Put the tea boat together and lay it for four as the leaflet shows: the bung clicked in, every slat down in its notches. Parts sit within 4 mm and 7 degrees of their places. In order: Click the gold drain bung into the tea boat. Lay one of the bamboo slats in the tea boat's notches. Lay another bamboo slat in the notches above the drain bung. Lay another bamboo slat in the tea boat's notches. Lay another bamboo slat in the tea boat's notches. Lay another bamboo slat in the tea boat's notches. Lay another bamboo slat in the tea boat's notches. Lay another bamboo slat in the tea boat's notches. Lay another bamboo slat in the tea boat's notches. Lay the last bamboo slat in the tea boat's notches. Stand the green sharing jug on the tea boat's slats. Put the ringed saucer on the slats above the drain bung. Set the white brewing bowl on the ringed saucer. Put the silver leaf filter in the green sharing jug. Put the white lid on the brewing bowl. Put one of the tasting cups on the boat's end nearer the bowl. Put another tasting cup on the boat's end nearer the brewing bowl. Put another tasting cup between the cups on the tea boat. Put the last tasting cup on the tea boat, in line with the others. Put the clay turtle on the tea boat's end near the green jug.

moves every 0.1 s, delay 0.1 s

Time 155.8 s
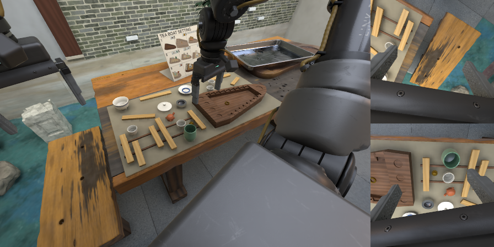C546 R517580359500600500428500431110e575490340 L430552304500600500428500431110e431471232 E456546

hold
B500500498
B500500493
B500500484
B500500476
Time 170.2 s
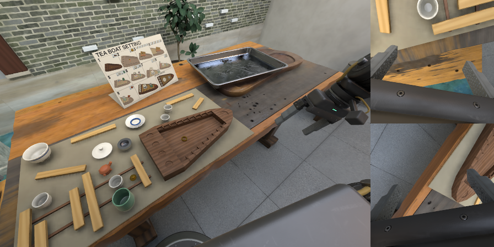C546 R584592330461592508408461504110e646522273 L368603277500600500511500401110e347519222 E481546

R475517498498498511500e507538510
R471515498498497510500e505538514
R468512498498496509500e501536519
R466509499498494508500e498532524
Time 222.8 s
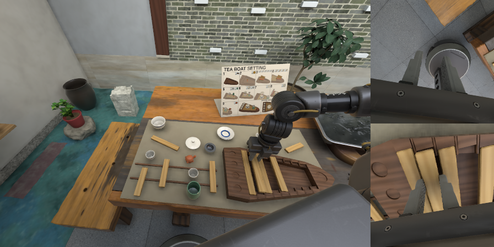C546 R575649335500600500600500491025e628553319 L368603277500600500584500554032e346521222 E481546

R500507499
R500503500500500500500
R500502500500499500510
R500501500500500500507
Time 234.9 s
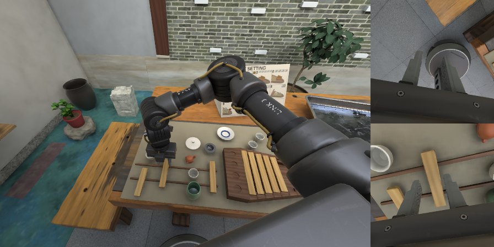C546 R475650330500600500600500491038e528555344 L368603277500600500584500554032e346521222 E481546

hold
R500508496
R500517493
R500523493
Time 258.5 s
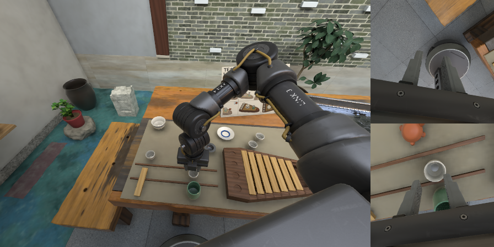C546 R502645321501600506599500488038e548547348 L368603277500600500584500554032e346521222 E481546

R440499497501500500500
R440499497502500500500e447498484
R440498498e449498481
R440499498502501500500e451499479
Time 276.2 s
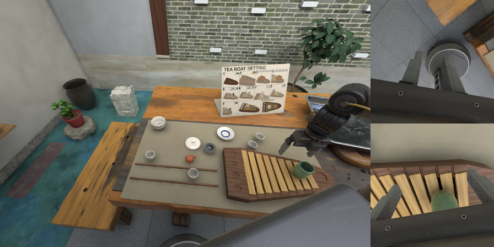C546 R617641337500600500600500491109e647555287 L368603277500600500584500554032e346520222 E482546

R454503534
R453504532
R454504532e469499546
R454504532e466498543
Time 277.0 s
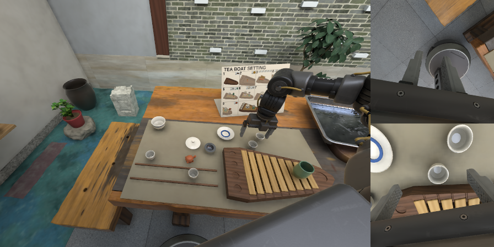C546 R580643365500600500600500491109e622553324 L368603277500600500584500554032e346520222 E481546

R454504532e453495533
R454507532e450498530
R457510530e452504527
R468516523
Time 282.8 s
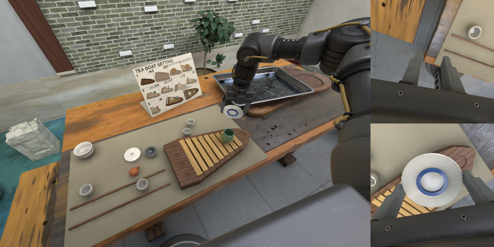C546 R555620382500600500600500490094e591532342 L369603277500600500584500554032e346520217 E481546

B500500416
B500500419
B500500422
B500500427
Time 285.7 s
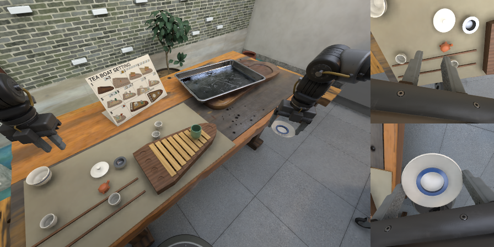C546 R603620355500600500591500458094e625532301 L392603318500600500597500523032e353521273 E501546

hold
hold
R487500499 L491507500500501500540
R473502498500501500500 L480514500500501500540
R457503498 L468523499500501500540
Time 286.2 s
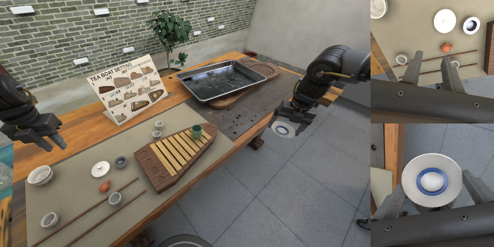C546 R600621354500600500590500457094e625532301 L390604319500600500598500521039e352521274 E501546

R447503498500502500500 L460528500500502500540
R442503497 L456531500500502500536
R443503497500502500500 L456531500500502500500
R444503497e468499521 L457530500501502501500
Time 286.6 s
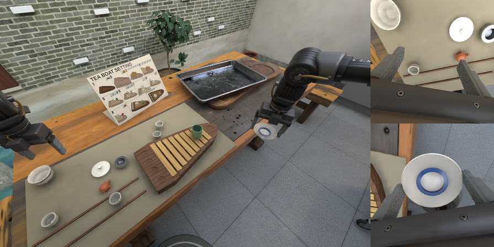C546 R581622353500600500589500455094e619533307 L376615318501600500598499519096e348531268 E502546

R444504497500502501500e464494520 L457531499501503501500
R443504497e460491519 L457531500e492524488
R443503497500502500500 L456532499500502500500e494526492
R442503497 L457533500500502500500e495524494
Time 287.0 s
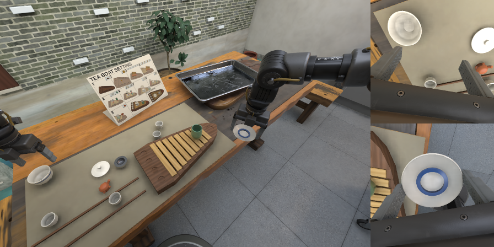C546 R558624352500600500588500453094e605532315 L359627318500600500599500516096e343539263 E501546

R443504497500502500500 L462534500501502500500e497518496
R444504498 L473531500501502501500e498515499
R444503498500502501500 L485525500e499513501
R443503497 L494515500
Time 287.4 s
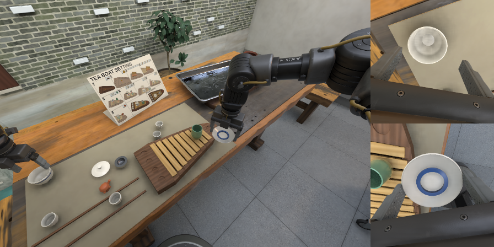C546 R536625351500600500587500451094e587533321 L346640318501600500599499513096e343548262 E501546

R443504496500502500500
R444504497
R444506497500502500500
R446512498
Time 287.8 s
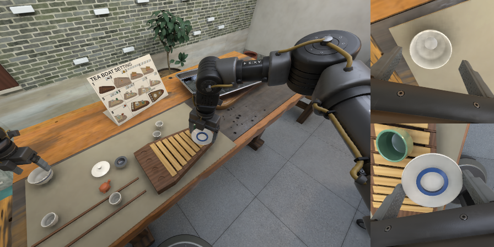C546 R516627349500600500586500449094e568535325 L345643318500600500599500513096e343550262 E501546

R447518498500501501500
R451527498501501501500
R456531498501502500500
R465531498
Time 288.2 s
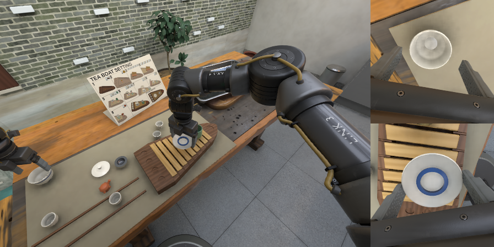C546 R496633349500600499585500448094e548542325 L345643318500600500599500513096e343550262 E501546

R476527499
R488516499
hold
R500500500500500501500
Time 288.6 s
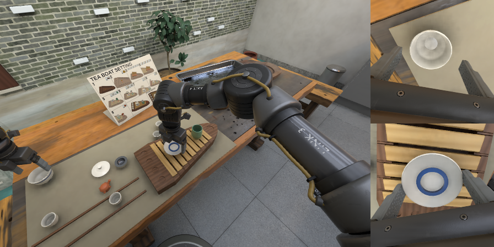C546 R485644348500600500585500447094e535551322 L345643318500600500599500513096e343550262 E502546

R501500500
hold
R500503500 L499506500
R499507500 L498515499
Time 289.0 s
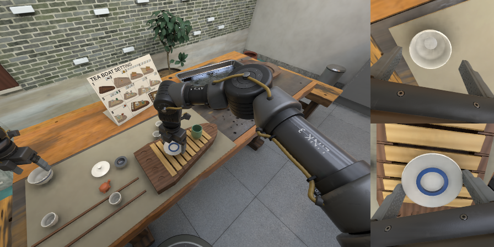C546 R485644348500600500585500447094e535551323 L345643318500600500599500513096e343550262 E501546

R499511500 L498523498
R499511500 L499526499
R500508499e498505500 L500521500e501512504
R500506499e498501499 L500513500e500512500
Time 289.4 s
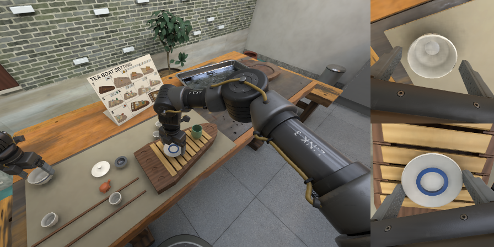C546 R484648348500600500585500447094e534554322 L344652318500600500599500513096e343552264 E501546

R501504500 L500505499e500507497
R500502500 L500502500
hold
hold
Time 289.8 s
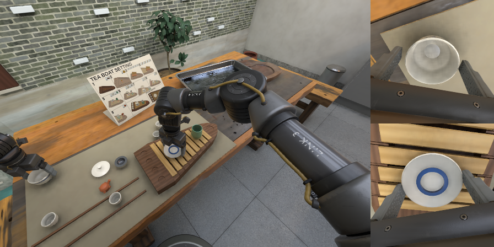C546 R484650348500600500585500447094e534554322 L344654318500600500599500513096e343555265 E501546

hold
R501500500500500500515 L500499499500500500477
hold
hold
L501500500
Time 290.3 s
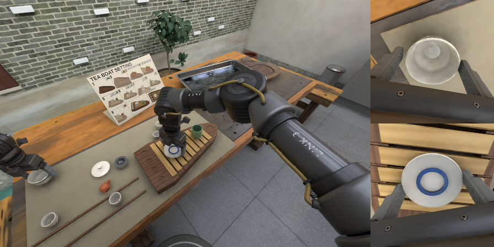C546 R484650348500600500585500447100e534554322 L344654318500600500599500513085e343555264 E501546

R500500500
hold
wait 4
R500493499 L508498502
R500482499 L520494504
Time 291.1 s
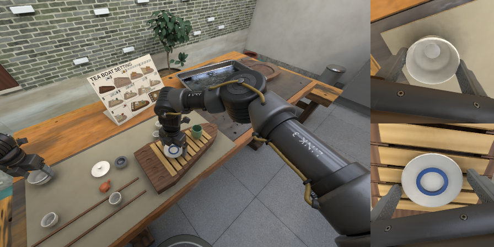C546 R484650348500600500585500447109e534554322 L344654318500600500599500513079e343555264 E501546

R511475497 L535489508
R530476492500501500500 L548484510
R547479488 L556481512
R554483486500501500500 L559480512
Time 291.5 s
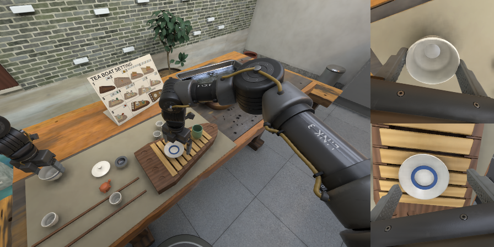C546 R492641346500600500584500446109e541548324 L359650321500600500599500513079e345554267 E502546

R555485484 L559482512e514490529
R555486484499501500500 L558484512e516490533
R555485484 L557486512e521491537
R556486484499501500500 L558488512e523494538
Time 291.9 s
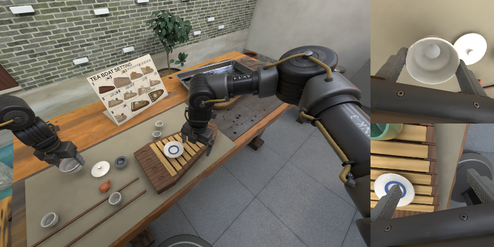C546 R512635340500600500584501445109e564543326 L381643326500600500599500513079e349551278 E501546

R556486484e554485490 L560490512e527493540
R556486484499502500500e553486487 L560491512e532494541
R555486484e553486483 L560492513e534494542
R556487484e553487479 L559494513e538494541
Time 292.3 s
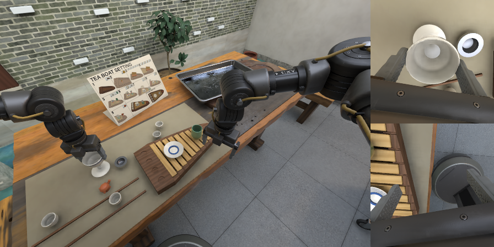C546 R534630334499600500583501444109e586537323 L404640331500600500599500513079e359548294 E501546

R555486484500501499500e548479475 L559494512e542487541
R555485484e547478472 L559493512e546486538
R555485484e548483469 L559492512e548489535
R555486484499501500500e550491466 L559493512e550495531
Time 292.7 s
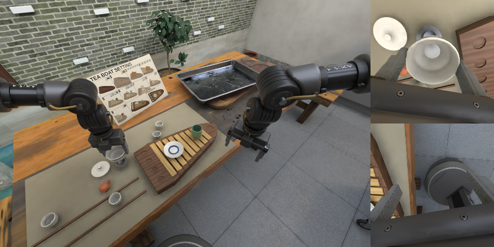C546 R555624328500600501582501443109e606530313 L427637336500600500599500513079e375544310 E501546

R555486484499502500500e549494462 L560493513e551496529
R555486485e546496459 L560493513e553495526
R555486484e543498457 L559493512e557488521
R555486484500501499500e541500454 L560493512e559487519
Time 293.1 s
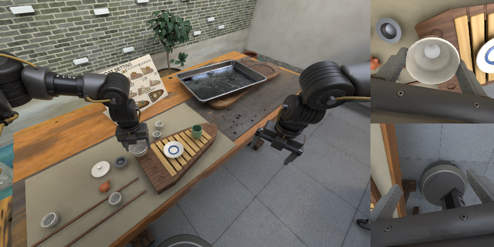C546 R577618322499600500581500441109e625527299 L451635341500600500599500513079e395542321 E501546

R555486484e537500453 L560494513e558492515
R554486485500501500500e532497452 L559496513e556499511
R549487487500501500500e526496455 L553500511
R539489489e519501465 L543504509
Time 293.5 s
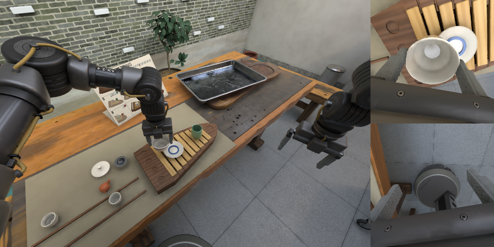C546 R598613316499600500580501440109e641527280 L474633346500600500599500513079e418539328 E501546

R526493492499501499500 L528506506
R512496496 L513504503
hold
L499500500
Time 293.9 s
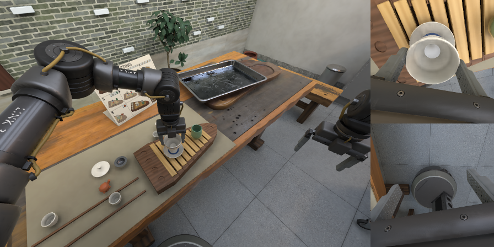C546 R608611313500600500580500440109e646528270 L484635348500600500599500513079e431541329 E501546

R499499500
hold
hold
hold
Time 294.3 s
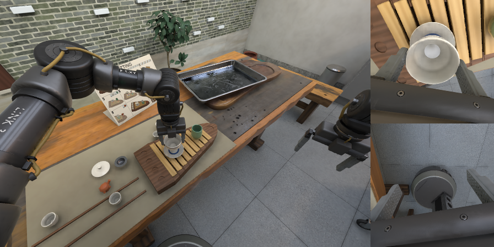C546 R608610313500600500580500440109e646527270 L484635348500600500599500513079e431541329 E501546

R500499500
hold
hold
hold
L500506500
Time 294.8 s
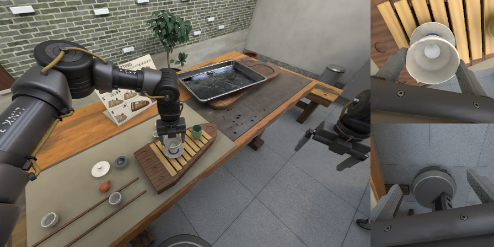C546 R608610313500600500580500440109e647527270 L484635348500600500599500513079e431541329 E501546

R500500500 L500513500
L500516500
L500513501
L499509500
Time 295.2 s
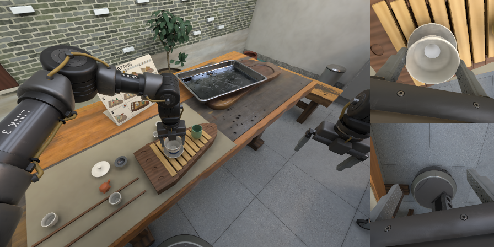C546 R608610314500600500580500440109e647527270 L484639348500600500599500513079e432544329 E501546

L499506500
L500503500
L500502500500500500512
hold
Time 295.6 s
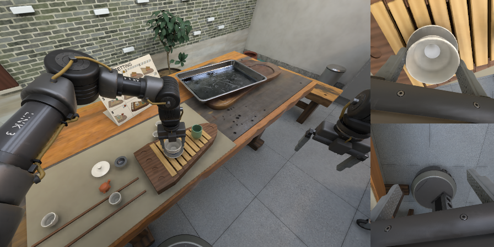C546 R608610314500600500580500440109e647527270 L484642348500600500599500513079e432546330 E501546

hold
hold
L500498500
L500486500
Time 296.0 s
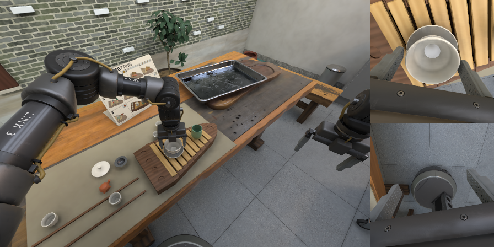C546 R608610314500600500580500440109e647527270 L484642348500600500599500513091e432546330 E501546

L497474499500500500483
L482472497
L464480493
L451489492
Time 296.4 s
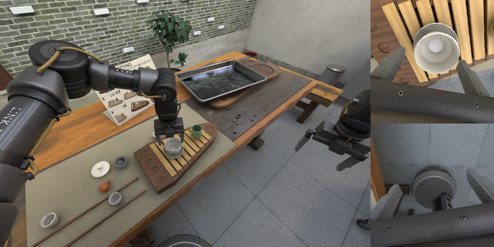C546 R608610314500600500580500440109e646527270 L480633347500600500599500513080e428541329 E501546

L446497491
L445502491e451497489
L446506490e451497486
L447510490
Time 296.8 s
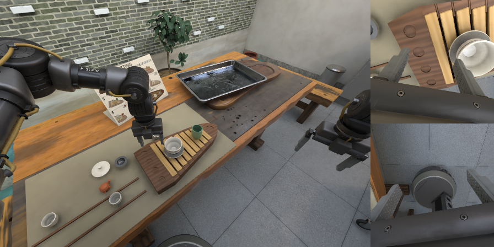C546 R608610314500600500580500440109e647527270 L462632344500600500599500513074e410538326 E502546

L449514490
L448517491
L448519491
L449522491
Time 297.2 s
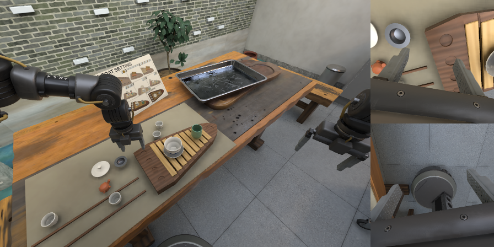C546 R608610314500600500580500440109e647527270 L439638340500600500599500513074e391540319 E501546

L454523492
L467524494
L480524496
L492515499
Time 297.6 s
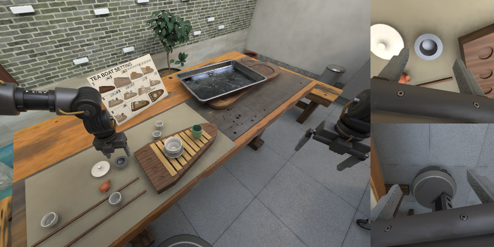C546 R608610314500600500580500440109e647527270 L424646337500600500599500513074e378546312 E501546

hold
L500500500
hold
hold
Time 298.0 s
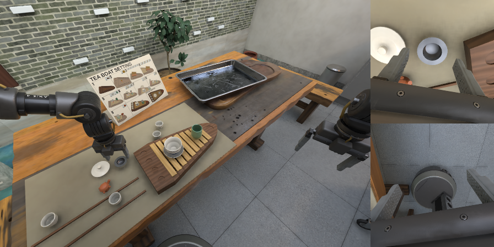C546 R608610313500600500580500440109e646527270 L422650337500600500599500513074e376549311 E501546

L500509499e503504502
L501518499e505508504
L501523499
L501521500
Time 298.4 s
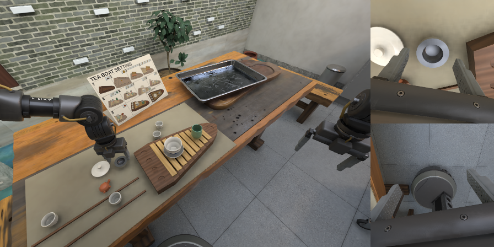C546 R608610314500600500580500440109e647527270 L422653337500600500599500513074e377550312 E501546

L500516499
L500508500
L500503500
L500501500
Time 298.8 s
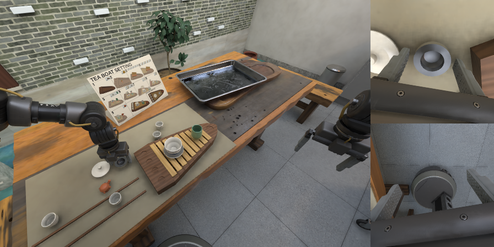C546 R608611313500600500580500440109e647528270 L422660336500600500599500513074e378555312 E501546

hold
hold
L500500500500500500476
hold
hold
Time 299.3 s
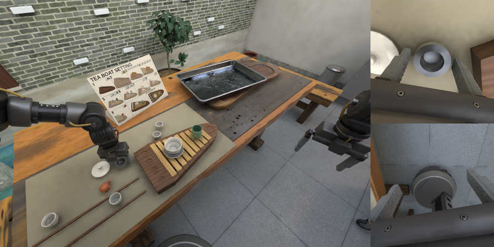C546 R608611314500600500580500440109e647528270 L422660337500600500599500513063e378555312 E501546

hold
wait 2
L500496500
L500489500
L504477501
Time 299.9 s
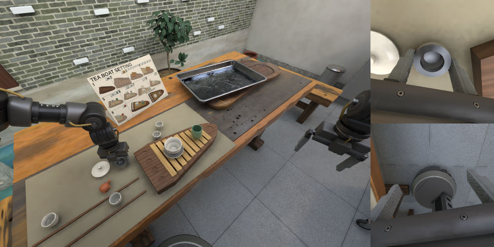C546 R608611314500600500580500440109e647528270 L422660337500600500599500513057e378555312 E501546

L511463504
L522457508
L535463513
L545472516e538482521
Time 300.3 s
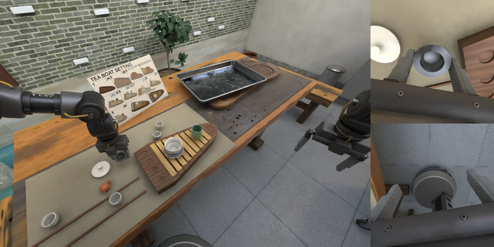C546 R608610314500600500580500440109e647527270 L425650338500600501599500513057e380548313 E501546

L550476518e544483522
L550477519e544483519
L550477518
L549479518
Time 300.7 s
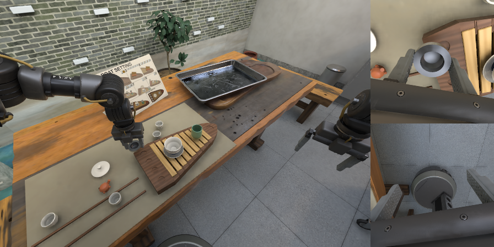C546 R608610313500600500580500440109e647527269 L442638344500600500599500513057e395540321 E501546

L550481518
L552485519
L553489519
L554493519
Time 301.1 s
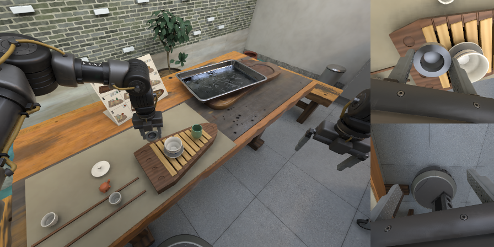C546 R608610314500600500580500440109e647527270 L464629352500600500599500513057e414536327 E501546

L554495520
L553496520
L553496519
L554497519
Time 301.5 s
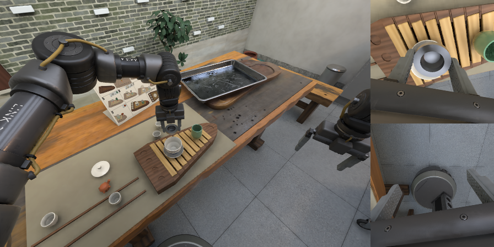C546 R608610314500600500580500440109e646527270 L485627360500600499599500513057e437537329 E501546

L553497520
L548500518
L539504515
L525506510
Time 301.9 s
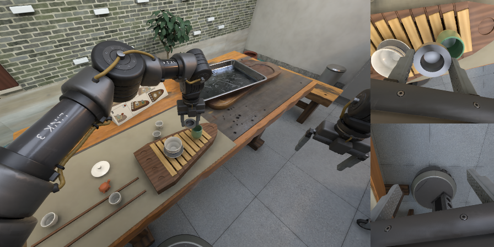C546 R608610314500600500580500440109e646527270 L506626367500600499599500513057e464541324 E502546

L512504505
hold
hold
hold
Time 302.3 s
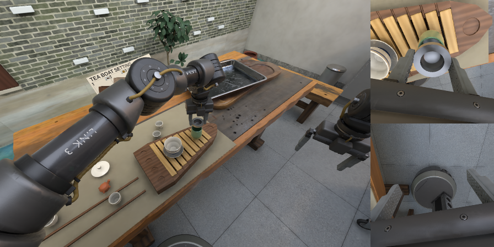C546 R608610314500600500580500440109e646527270 L512627370500600500599500513057e477546319 E501546

hold
hold
L499507500
L499514500
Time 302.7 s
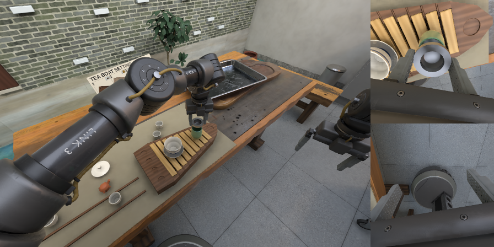C546 R608610314500600500580500440109e646527270 L512627370500600500599500513057e477546319 E501546

L499518500
L500516500
L500512500
L500507500
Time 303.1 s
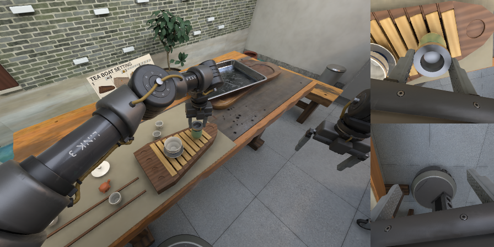C546 R608610313500600500580500440109e647527270 L512633370500600500599500513057e477550319 E501546

L499503500
L500502500500500500512
hold
L500500500
